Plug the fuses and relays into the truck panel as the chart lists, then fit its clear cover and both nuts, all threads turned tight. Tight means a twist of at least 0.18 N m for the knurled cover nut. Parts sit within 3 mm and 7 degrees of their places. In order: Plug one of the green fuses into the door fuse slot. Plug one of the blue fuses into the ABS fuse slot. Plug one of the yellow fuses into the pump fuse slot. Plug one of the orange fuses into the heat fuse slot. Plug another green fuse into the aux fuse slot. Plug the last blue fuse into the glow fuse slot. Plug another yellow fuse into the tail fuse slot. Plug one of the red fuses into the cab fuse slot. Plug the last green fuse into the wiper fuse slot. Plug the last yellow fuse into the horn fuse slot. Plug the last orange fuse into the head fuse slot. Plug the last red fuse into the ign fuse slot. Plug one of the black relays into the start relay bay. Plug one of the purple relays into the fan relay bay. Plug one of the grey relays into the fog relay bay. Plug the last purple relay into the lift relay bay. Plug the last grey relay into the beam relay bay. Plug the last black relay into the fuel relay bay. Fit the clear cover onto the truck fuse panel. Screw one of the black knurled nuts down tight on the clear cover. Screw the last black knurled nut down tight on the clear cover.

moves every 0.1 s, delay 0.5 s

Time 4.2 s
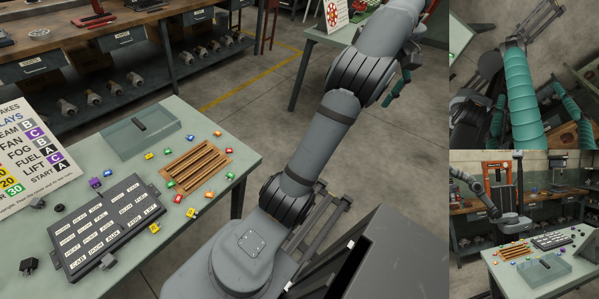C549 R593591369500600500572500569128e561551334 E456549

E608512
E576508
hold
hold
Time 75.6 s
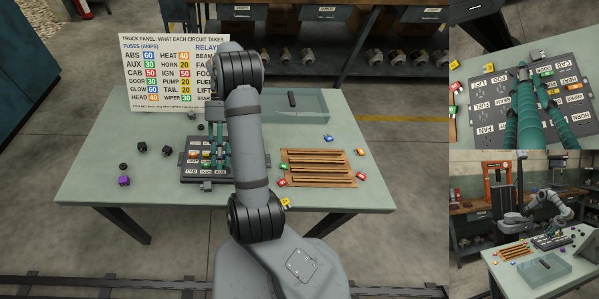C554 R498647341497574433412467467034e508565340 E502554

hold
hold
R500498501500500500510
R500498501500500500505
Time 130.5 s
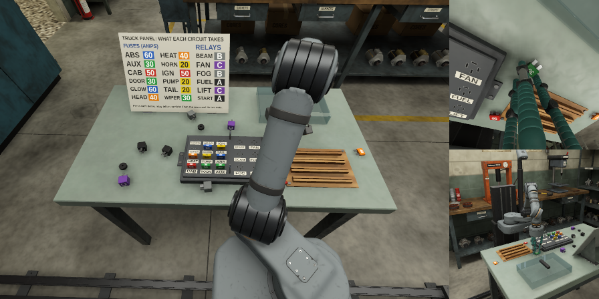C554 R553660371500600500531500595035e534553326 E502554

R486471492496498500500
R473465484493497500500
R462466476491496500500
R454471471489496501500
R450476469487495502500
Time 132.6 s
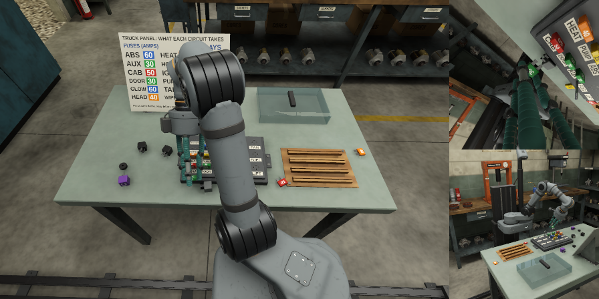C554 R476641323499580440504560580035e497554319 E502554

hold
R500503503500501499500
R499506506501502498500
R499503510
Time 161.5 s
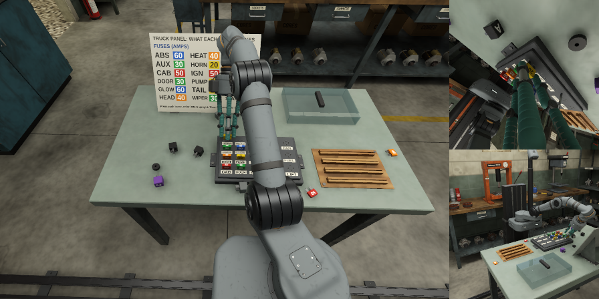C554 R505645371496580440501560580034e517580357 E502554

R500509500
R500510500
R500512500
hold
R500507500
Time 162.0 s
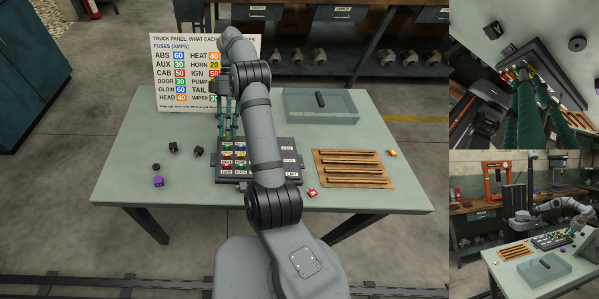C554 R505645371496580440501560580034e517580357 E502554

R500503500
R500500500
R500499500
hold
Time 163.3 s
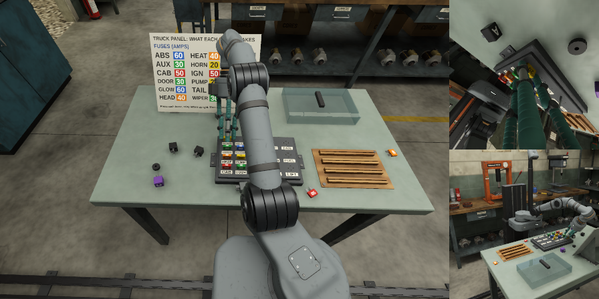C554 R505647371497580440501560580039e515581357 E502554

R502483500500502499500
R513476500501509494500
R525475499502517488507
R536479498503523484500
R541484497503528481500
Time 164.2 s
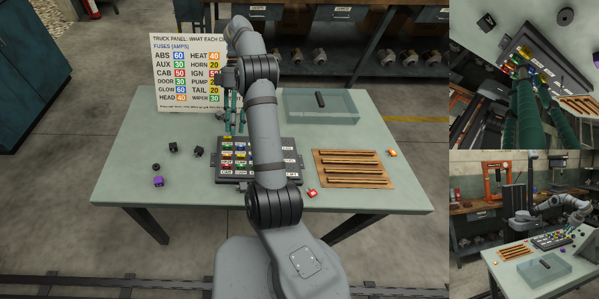C554 R512637370496582443522557579041e520575355 E502554

R546496497504532481500e517499491
R544497498503532482500
R544498498503532483500
R546499498504533483500
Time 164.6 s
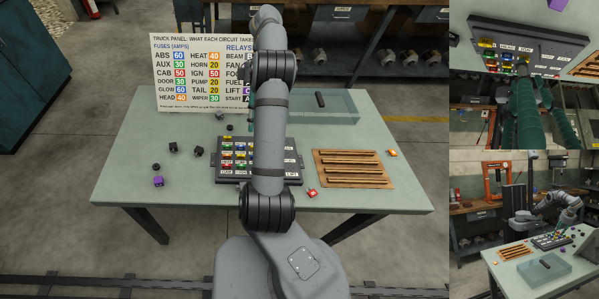C554 R531632369496586449570539560046e527569349 E502554

R545499498505534484500
R543499498504534485500
R544500498504534485500e522510497
R545501498504534486500e523515497
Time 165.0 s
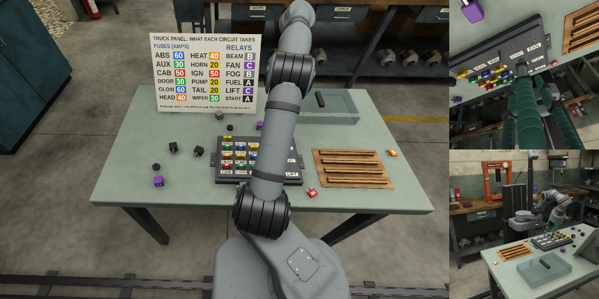C554 R550630368496590456597514520046e535568345 E502554

R544501497505534487500e525511497
R545502497505535487500e527508498
R545502498504535488500
R545503498504535489500
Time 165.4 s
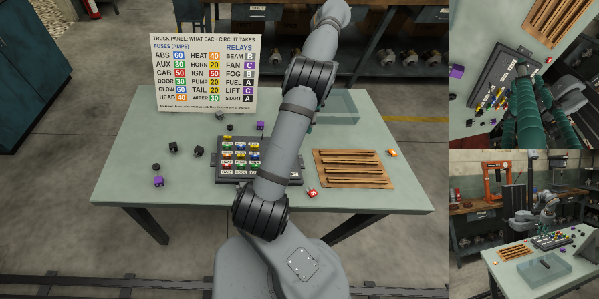C554 R570630367497593463595491469046e545570343 E502554

R545504498505535490500e530510497
R545504498505536490500
R544504498505536491500
R544505498505536492500e532510496
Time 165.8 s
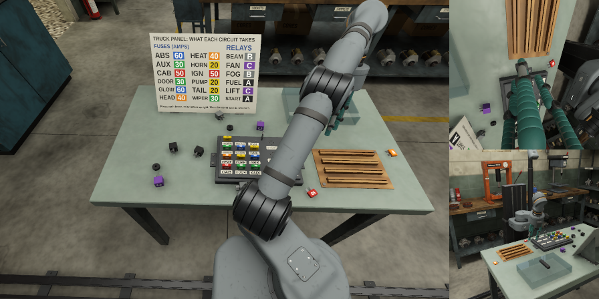C554 R589631366498596471563478425046e556575341 E502554

R545506498505536492500e533507496
R545507498506536493500e533507494
R544508499506536493500e532506494
R544509499506536494500e532508493
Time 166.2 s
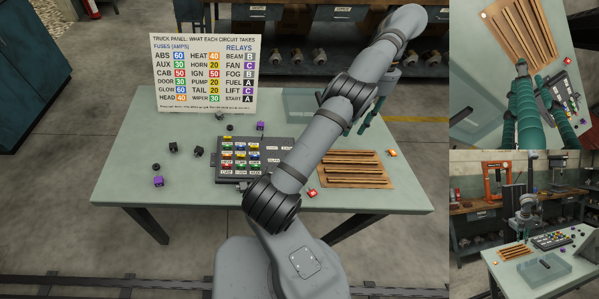C554 R609632365498597478512478403046e570579341 E502554

R544510499506536495500e534511493
R544512498506536496500e535512492
R544515498506536496500e535510492
R542517499506534497500e532508490
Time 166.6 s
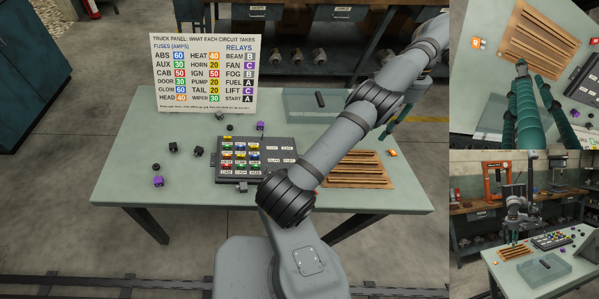C554 R628635363498599485457486411046e585583340 E502554

R537521500505530498500e528510491
R530523500504525498500e522513494
R519521501503516498500e510510496
R508516502503507499500
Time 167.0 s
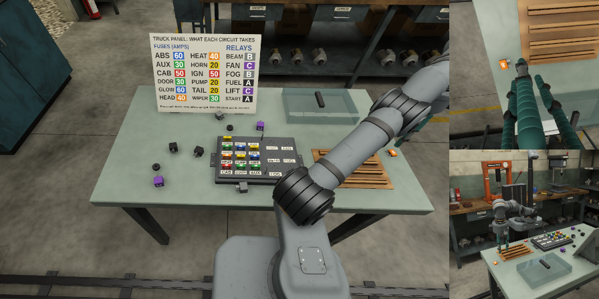C554 R647640362498600493416495446046e600587337 E502554

R502509502
R501503501501500499500
R500500501
hold
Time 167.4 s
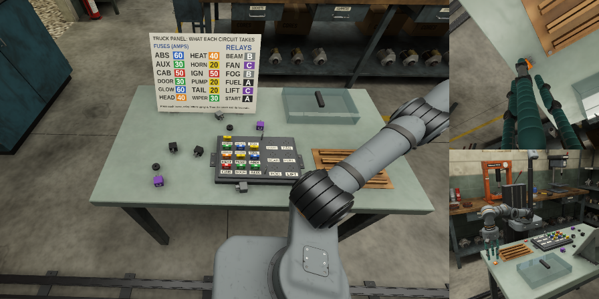C554 R661649361499600498401499485046e613591333 E502554

R500500501
R500504502
R500509503500499500500
R499514502
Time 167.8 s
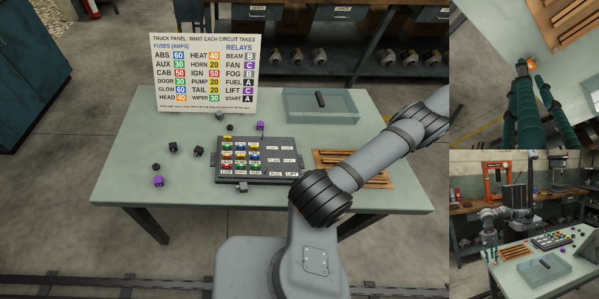C554 R663652361500600501401500489046e614593332 E502554

R500516501
R500512500
R500508500
hold
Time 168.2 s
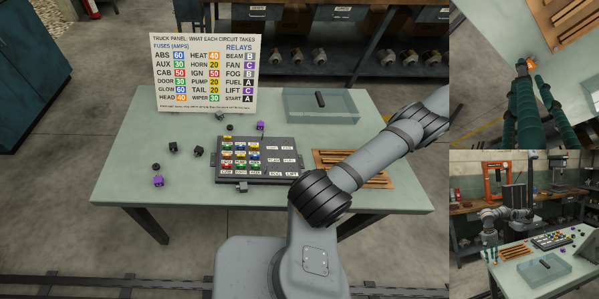C554 R663653362500600501401500489046e613593333 E502554

hold
R500500501
R500500500499500500486
R500500500
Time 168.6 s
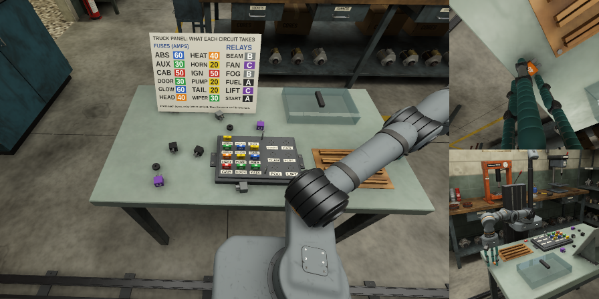C554 R663659362500600501401500488046e613597333 E502554

hold
hold
hold
hold
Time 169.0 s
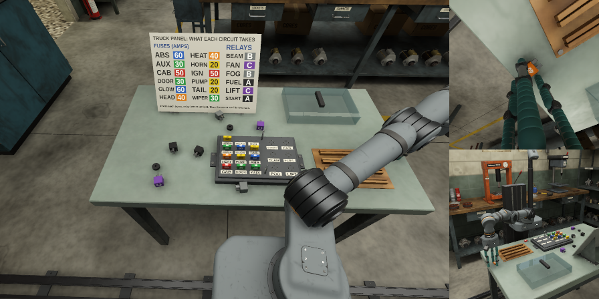C554 R663659363500600501401500488046e613598333 E502554

hold
hold
R499493499500498500500
R496485498500495500500
R488481495498485500500
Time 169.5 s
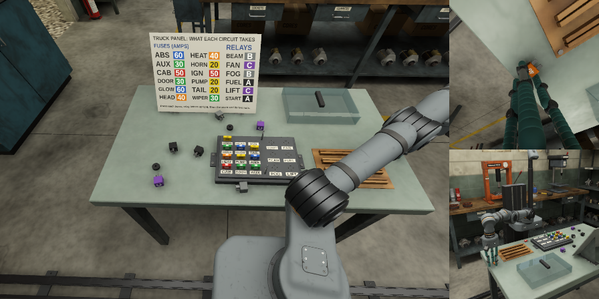C554 R663659362500600500401500488035e613598334 E502554

R478481491496473501500
R471483489495465502500
R468486487494461502500
R466489486493459503500e468477500
R466490486493458504500e469479499
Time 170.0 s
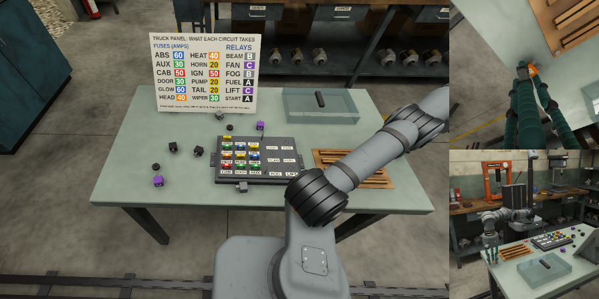C554 R661655362500600500402500482035e612595333 E502554

R466492485493458506500e471480498
R466493485493459507500
R466494485493459507500
R466494486493459508500
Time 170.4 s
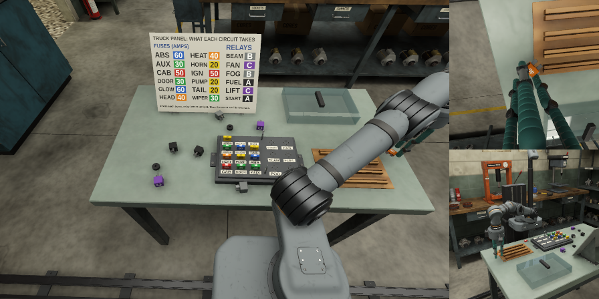C554 R649648357500600493424495435035e601585333 E502554

R466494486493460510500
R466495486493460511500
R466496485493460511500
R466496485493460512500
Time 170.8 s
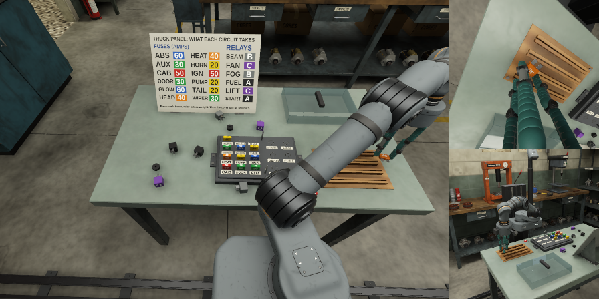C554 R635645351500599484476484404035e587576331 E502554

R467497486494460513500
R467497486494460514500e478489496
R466498486493461515500e477491496
R465498486493461516500e479491497
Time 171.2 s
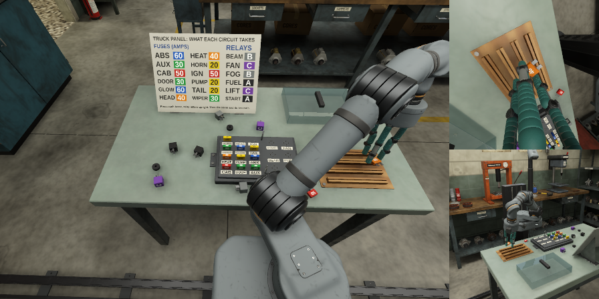C554 R620643345499597475537477410035e575567329 E502554

R466498486493461516500
R466499486493462517500
R466500486494463518500
R466500486494463519500
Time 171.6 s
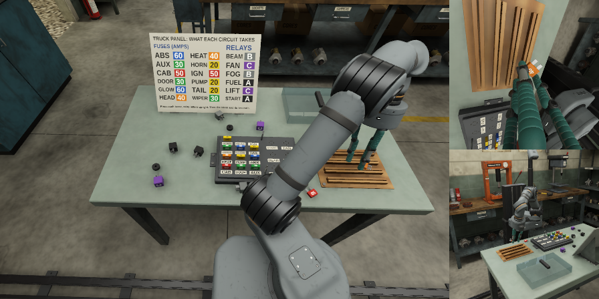C554 R606642339499594467584483449035e564561326 E502554

R466500486493463520500
R466501486493463521500
R466503487494464522500
R466503486494465522500
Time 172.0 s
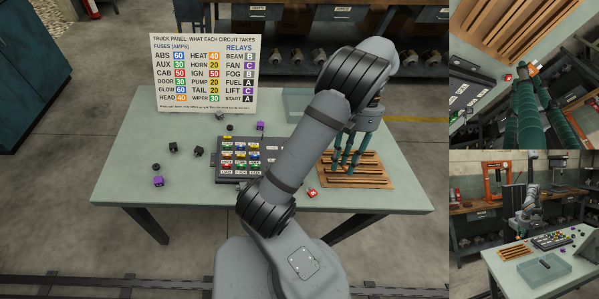C554 R591641333499591458600503505035e554556324 E502554

R466504486494466523500
R467506487494467523500
R471509488494471521500e487504503
R476512490495476518500
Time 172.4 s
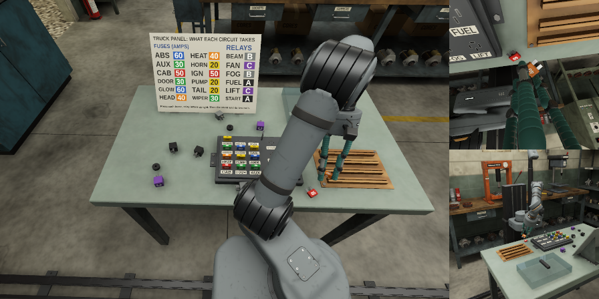C554 R576641327499586450577533554035e546553322 E502554

R484513493497485512500
R492512498499493506500
R497508499500498503500
hold
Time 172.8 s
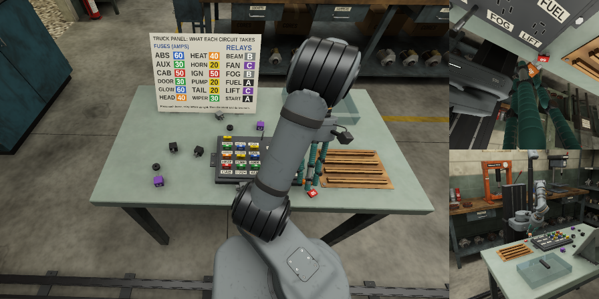C554 R562644321499581442527556578035e539551322 E502554

hold
hold
R499502504500501499500
R498503508500502498500
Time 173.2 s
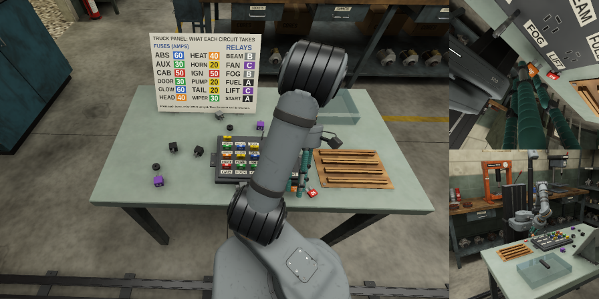C554 R556649319498579438502562579035e536553324 E502554

R499500511500502498500
R500497512
R500495513
R500495516501500500507
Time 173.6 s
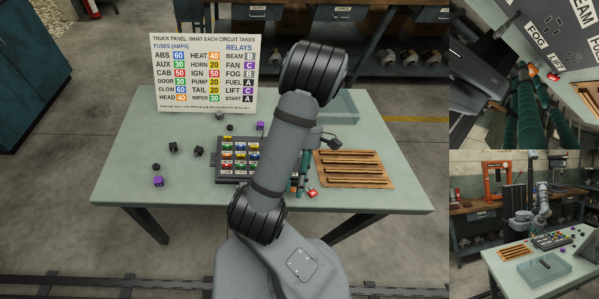C554 R556649319498579439502561579035e537553324 E502554

R500497515
R500499510
hold
R500499503501500500490
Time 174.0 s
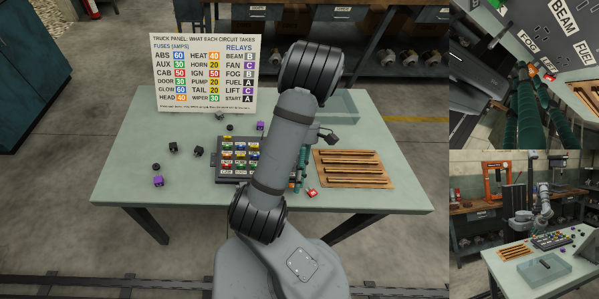C554 R556649323498579438505562578035e537555327 E502554

R500494502
R500489501
R495482505
R487478511
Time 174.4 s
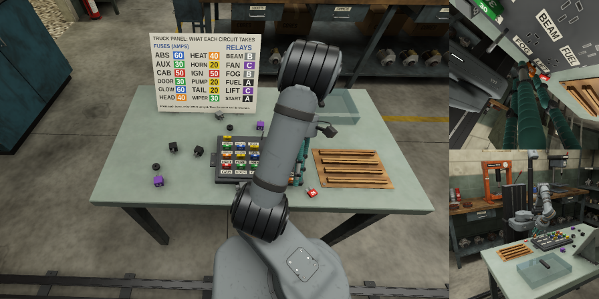C554 R556648328498579438505562578035e537556330 E502554

R478481520
R473486527
R470490531500500500500
R469492532
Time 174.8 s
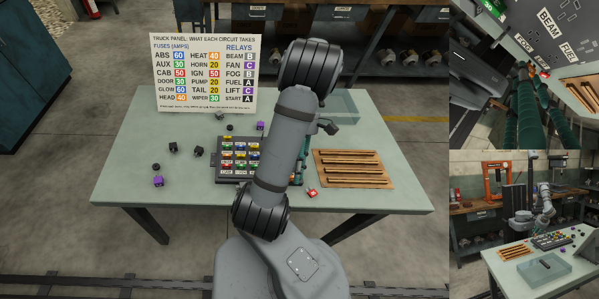C554 R555644328498579439505561579035e537554328 E502554

R469495532
R469497533
R469499533
R469501533501501501500
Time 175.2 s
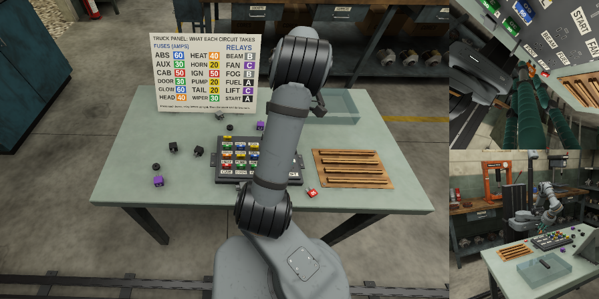C554 R546636338499579439505561579034e533554330 E502554

R469504532
R471508531
R475513527
R481517521
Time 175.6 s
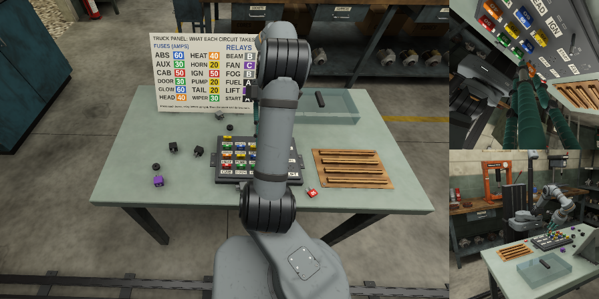C554 R533634352499579439505561579034e529559339 E502554

R490516512
R497512504
R499507501
R499502500501500500500
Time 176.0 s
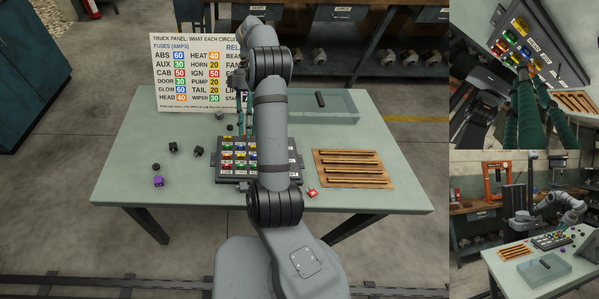C554 R520636366499580439506561579034e525568351 E502554

hold
R501500500
Re498502499
hold
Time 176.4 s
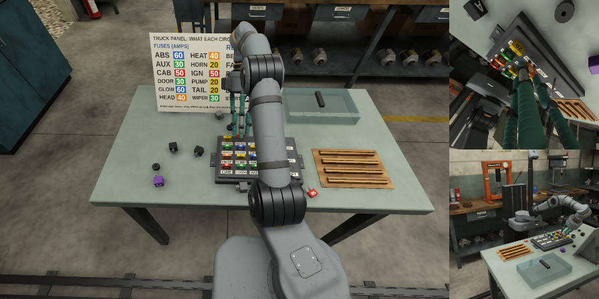C554 R517642370498580439506561579034e523576356 E502554

hold
hold
R500502500502500501500
R500503501503500501500
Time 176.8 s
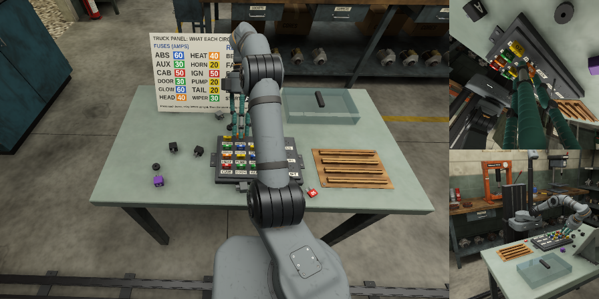C554 R517642370498580440506560580034e523576356 E502554

R500504500
R501506500
R501506500
R500505500
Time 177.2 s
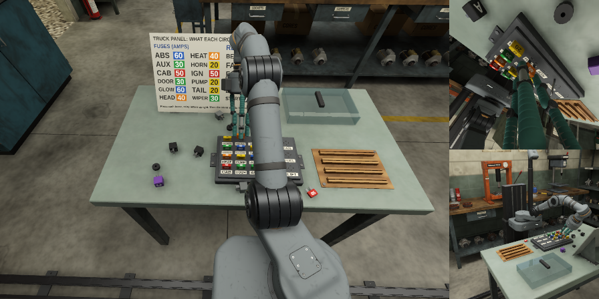C554 R517643370498580440506560580034e522576356 E502554

hold
hold
hold
hold
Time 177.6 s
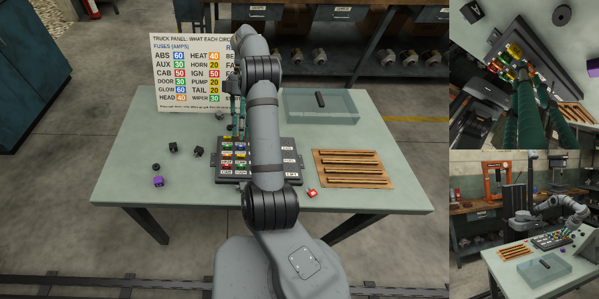C554 R517645370497582442505558582034e521575355 E502554

hold
R500504500500500501500
R500508500
R500510500
R500512500
R500509500500500500500
hold
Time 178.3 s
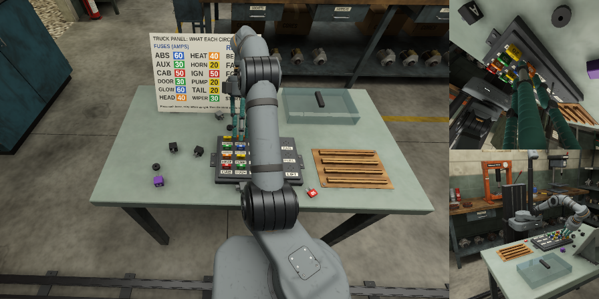C554 R517645370498582442505558581034e521576355 E502554

R500504500
R500500500
R500499500
hold
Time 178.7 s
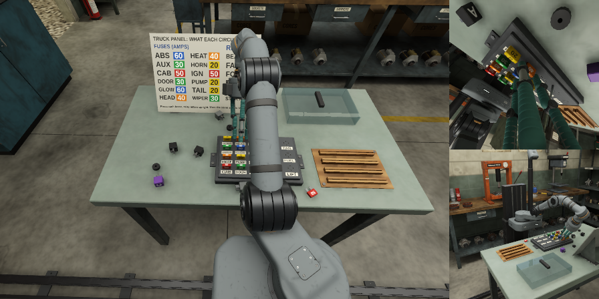C554 R517647370497582443505558582034e521577355 E502554

hold
hold
hold
R500499500500500501510
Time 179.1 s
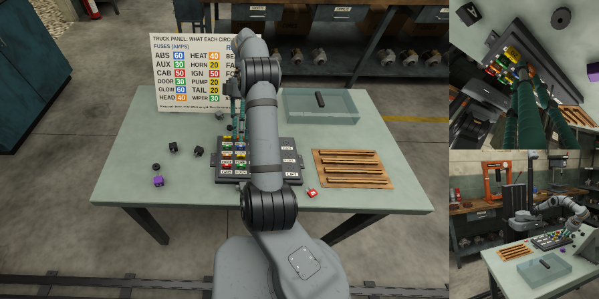C554 R517647370497582443505558582034e521576355 E502554

R500499500500500501505
hold
hold
hold
hold
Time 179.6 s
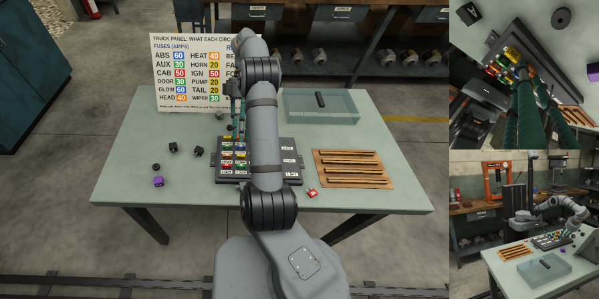C554 R517647370497582443505557582034e521576354 E502554

R500489500
R500479500
R501476500
R500481500
R499489500
